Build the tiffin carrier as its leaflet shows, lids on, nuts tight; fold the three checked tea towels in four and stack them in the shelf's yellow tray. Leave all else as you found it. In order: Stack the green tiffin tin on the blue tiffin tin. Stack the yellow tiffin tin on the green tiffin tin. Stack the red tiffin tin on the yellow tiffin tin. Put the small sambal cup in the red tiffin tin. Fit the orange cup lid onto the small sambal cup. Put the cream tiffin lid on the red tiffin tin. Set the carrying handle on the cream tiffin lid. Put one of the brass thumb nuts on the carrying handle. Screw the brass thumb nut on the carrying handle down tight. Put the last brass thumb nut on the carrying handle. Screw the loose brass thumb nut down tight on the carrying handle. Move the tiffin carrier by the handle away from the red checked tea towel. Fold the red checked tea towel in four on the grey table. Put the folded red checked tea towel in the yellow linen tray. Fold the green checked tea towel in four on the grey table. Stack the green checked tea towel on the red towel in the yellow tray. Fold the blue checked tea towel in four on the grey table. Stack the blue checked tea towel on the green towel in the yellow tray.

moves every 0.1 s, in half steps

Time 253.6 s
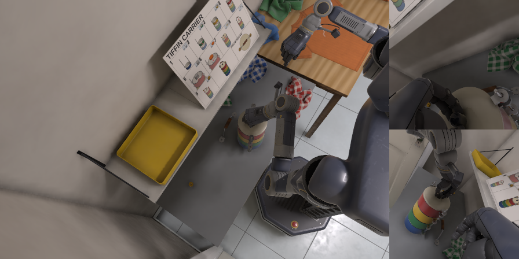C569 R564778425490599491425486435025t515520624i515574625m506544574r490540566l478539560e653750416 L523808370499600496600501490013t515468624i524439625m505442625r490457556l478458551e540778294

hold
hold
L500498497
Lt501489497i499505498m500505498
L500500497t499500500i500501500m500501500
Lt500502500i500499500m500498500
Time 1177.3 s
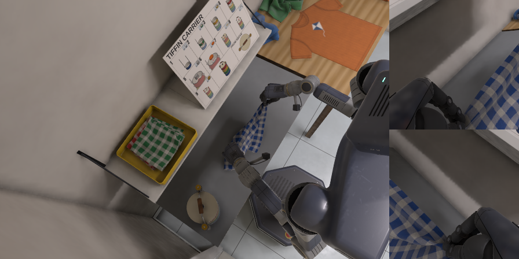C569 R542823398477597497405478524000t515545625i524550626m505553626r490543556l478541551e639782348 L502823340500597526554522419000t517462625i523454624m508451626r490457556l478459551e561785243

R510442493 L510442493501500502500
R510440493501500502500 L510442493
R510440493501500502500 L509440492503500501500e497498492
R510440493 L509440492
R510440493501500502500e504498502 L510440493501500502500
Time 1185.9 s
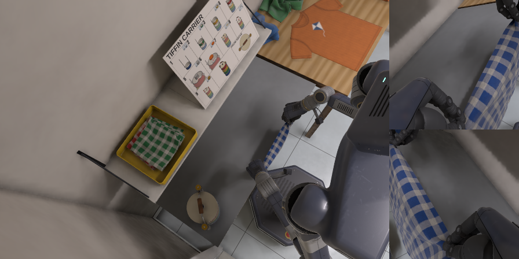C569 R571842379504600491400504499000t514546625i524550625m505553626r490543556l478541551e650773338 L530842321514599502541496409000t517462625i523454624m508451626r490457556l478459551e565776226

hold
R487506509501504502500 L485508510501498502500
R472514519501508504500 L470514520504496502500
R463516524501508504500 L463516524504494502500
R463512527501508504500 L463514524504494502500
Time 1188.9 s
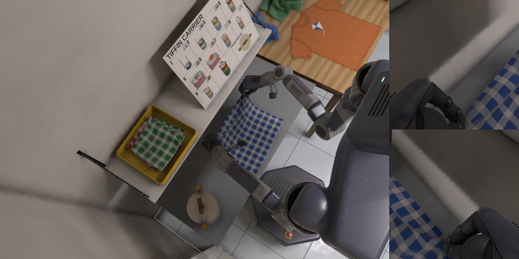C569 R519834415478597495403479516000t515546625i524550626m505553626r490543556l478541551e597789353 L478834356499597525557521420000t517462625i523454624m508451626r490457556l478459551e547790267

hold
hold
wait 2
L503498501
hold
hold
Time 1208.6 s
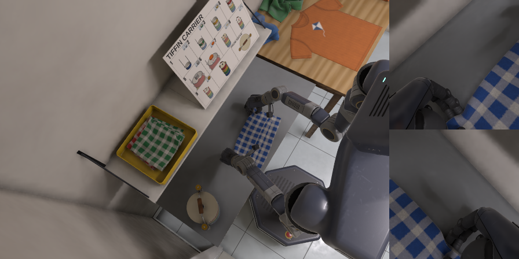C569 R529867406502600494403503525015t515531625i524560626m506560626r490540566l479539560e603790351 L498867343506600501574496433016t515470625i524440626m506439625r490460566l478461560e554789262

Rt500507499i500493499m500494499 Lt500494499i500506499m500505500
Rt500507499i500493499m500494499 Lt500494499i500506499m500505500
Rt500507500i500494500m500494500 Lt500493500i500506500m500505500
Ri500495500m500495500 Lm500505500
Rt500506500i500494499m500495500 Lt500499499i499507499m500505500
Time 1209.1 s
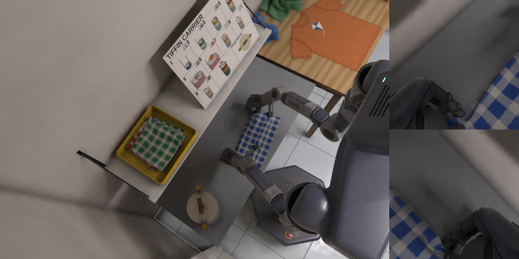C569 R529867406502600494403503525001t515537626i524553626m506553626r490540566l479539560e603790351 L497867343506600501574496433006t515466626i525445627m506445626r490460566l478461560e553789262

Rt500509499i499494498m500494499 Li499508498m500506500
Rt500508498i499496499m500497498 Lm500506500
Rt501515495i497493498m499494496r500500498l500500498 Lt500496499i499504499m500504499
Rt502521492i497490496m499491494r500500497 Lt500489498i498505498m500502498r500500499l501500499
Rt502523492i496489496m499489495l501500497 Lt501482495i497507497m499505496r500500497l501500497
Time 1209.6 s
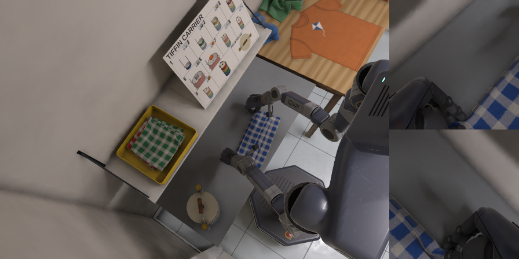C569 R529867406501600494403503525000t515539626i524551626m506551626r490540565l479539559e603790351 L497867343506600502574497433001t516467625i524450626m506450625r490460566l478461560e553789262

Rt502522492r500500497l501501497 Lt501479493i497509496m499507495
Rr500500497 Lr500500497l501500497
Rr500500497l501500498 Lr500500497l501500497
Rr500500497l500500498 Lr500500497
Ri498489496l500500498 L501502497r500500497l500500498
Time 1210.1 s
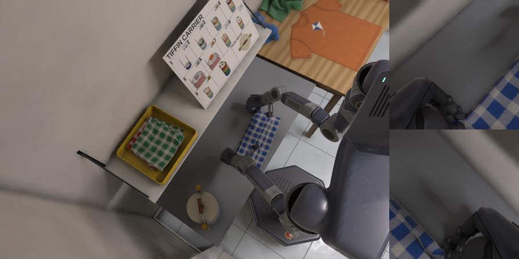C569 R529867406501600494403503525000t514539626i523551626m507551626r490540560l479540555e603790351 L498867343506600502574496433000t516464624i524451625m506450625r490460561l479461555e554789262

Rr500501497l500500498 Lr500500497l500500498
Rl500501498 Ll500499498
Rt502523491l500501498 Lr500499498l500499498
R503504501r499501498
Rl500501499 L501504497r499499499l500499499
Rr500501499l500501499 Lr499499499
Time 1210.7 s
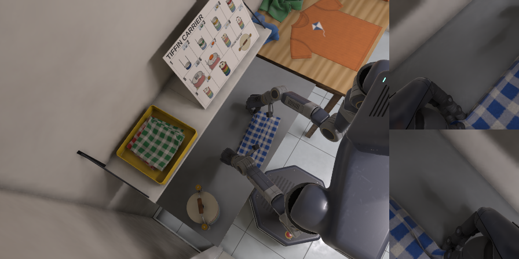C569 R529867406501600494403503525000t515539626i525549625m507551626r490541557l478541552e602790351 L498867343506600502574497433000t516464624i524451625m506450625r490459558l479460552e554789262

Rr500502499 Ll500499499
Lr500499499l500499499
Lr500499499
hold
Lr500499499
hold
R503498498 L499498498
R503488498 L497488499501502502500
R504476499501500502500 L496476501504504502500
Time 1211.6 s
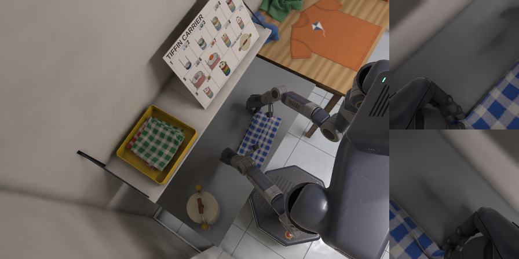C569 R529866405502600494403503525000t515539626i525549625m507551626r490543556l478542551e603790351 L497866343506600502574497432000t516464624i525451625m506450625r490457556l478458551e554789262

R504466499502500503500 L495468503504504502500
R506462498501500504500 L495464503504502502500
R504458499501500504500 L496462501504504502500
R504456499501500504500 L496460501504504502500
R505454497501500504500 L495456503504504502500
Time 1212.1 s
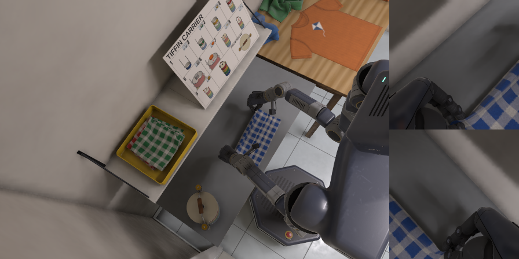C569 R530856406498600495403499525000t515539626i525549625m507551626r490543556l478542551e608790349 L496857344504600505571501430000t516464624i525451625m506450625r490457556l478458551e558789262

R506452498502500506500 L496454501506506501500
R508450497500500507500 L497452499506506501500
R508448497499500506500 L498450501506504501500
R508448497501500504500 L497448502506504501500
R509450496501500504500 L498450501505506504500
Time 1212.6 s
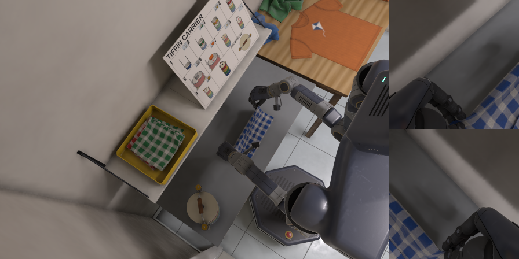C569 R531842405492600495403494525000t515539626i525549625m507551626r490543556l478542551e613789348 L495843345503599510568505427000t516464624i525451625m506450625r490457556l478458551e561788262

R514454493501498504500 L502452499505506504500
R520462487499498503500 L509460492503506501500
R530480480497498499500 L522474483501506497500
R537494476498496497500 L532488476498506497500e544488505
R540500474498496497500 L537496473498506497500
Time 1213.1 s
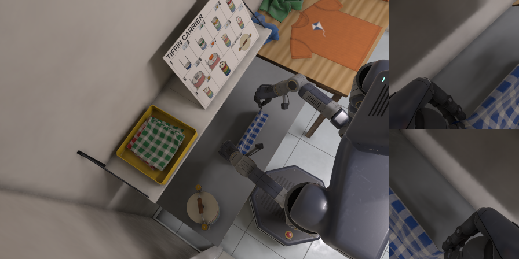C569 R538834401492599494403493523000t515539626i525549625m507551626r490543556l478542551e621788345 L499835342504599512564506423000t516464624i525451625m506450624r490457556l478458551e568786262

R542502473498496497500e542488494 L537502473498506497500
R540504474498496494500 L537504473497506495500
R537502473498496494500 L537502473497504495500
R537502473498496497500 L537502473496504498500
R537502476498496497500 L534502475496504498500
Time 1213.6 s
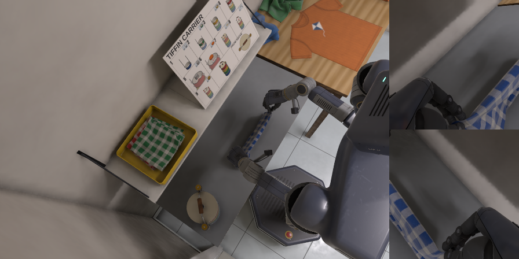C569 R548835394496600492402498520000t515539626i525549625m507551626r490543556l478542551e632784342 L509835335508599509560502420000t516463624i525450625m506450624r490457556l478458551e580782261

R530502480498496497500 L529500479498504497500
R522500486 L519500485
L507500493499502498500
L501500497
hold
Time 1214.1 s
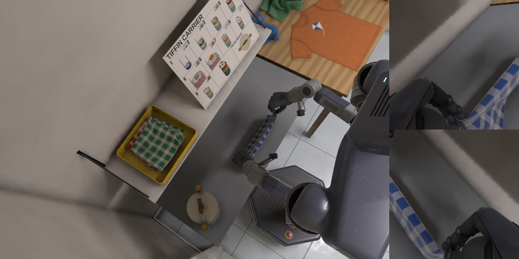C569 R553835391497600491402499518000t515539626i525549625m507551626r490543556l478542551e636782340 L513835332510599507558500419000t516463624i525450625m506450624r490457556l478458551e583780260

hold
hold
hold
hold
hold
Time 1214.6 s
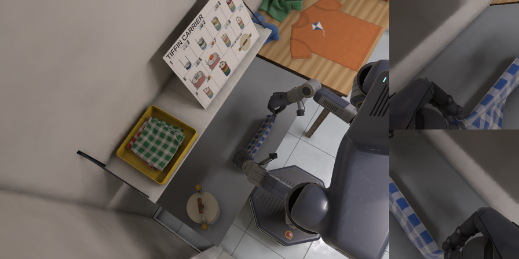C569 R553835391498600491402499518000t515539626i525549625m507551626r490543556l478542551e636782341 L513835332510599507558500419000t516463624i525450625m506450624r490457556l478458551e583780260

hold
hold
hold
hold
hold
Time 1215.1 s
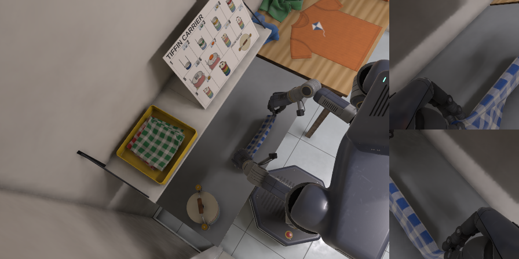C569 R553835391498600491402499518000t515539626i525549625m507551626r490543556l478542551e636782341 L513835332510599507558500419000t516463624i525450625m506450624r490457556l478458551e583780260

hold
hold
hold
hold
hold
R502498499 L501498497
